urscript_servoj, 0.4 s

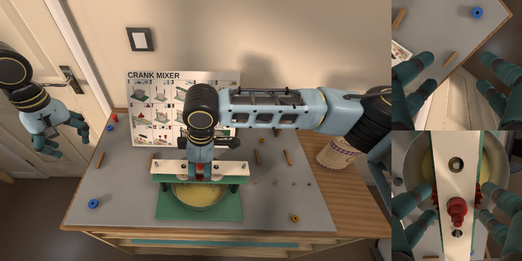R joints 87 22 -92 108 87 -88 -92, 383 -9 1042, -1 0 -100, -100 2 1, 53, tips 18 -35 131, 19 34 131, -19 34 131, -19 -34 131. L joints 80 76 -71 116 91 -99 -11, 415 331 1112, 0 0 -100, -64 77 0, 50, tips 19 33 131, 19 -33 131, -19 -33 131, -19 32 131. Torso joints 804. Base. Head 0 50. Camera 131 2 1500, 64 0 -77, 0 -100 0
servoj([1.5149, 0.3775, -1.6075, 1.8817, 1.5151, -1.5360, -1.6110]) # right
rq_move(135) # right
set_thumb([0.018, -0.035, 0.131]) # right
set_index([0.019, 0.034, 0.131]) # right
set_middle([-0.019, 0.034, 0.131]) # right
set_ring([-0.019, -0.034, 0.131]) # right
servoj([1.3913, 1.3322, -1.2436, 2.0186, 1.5945, -1.7281, -0.1938]) # left
rq_move(141) # left
set_thumb([0.019, 0.033, 0.131]) # left
set_index([0.019, -0.033, 0.131]) # left
set_middle([-0.019, -0.033, 0.131]) # left
set_ring([-0.019, 0.032, 0.131]) # left
set_torso([0.804])
set_base([0.000, 0.000, 0.0000])
set_head([0.0024, 0.8727])

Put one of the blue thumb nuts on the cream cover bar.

servoj([1.5517, 0.4483, -1.5643, 1.9334, 1.5619, -1.5792, -1.6189]) # right
rq_move(133) # right
set_index([0.019, 0.035, 0.131]) # right
set_middle([-0.019, 0.035, 0.131]) # right
set_ring([-0.019, -0.035, 0.131]) # right
servoj([1.2896, 1.4054, -1.2938, 2.0871, 1.5276, -1.5950, -0.1842]) # left
set_index([0.019, -0.034, 0.131]) # left
set_ring([-0.019, 0.033, 0.131]) # left
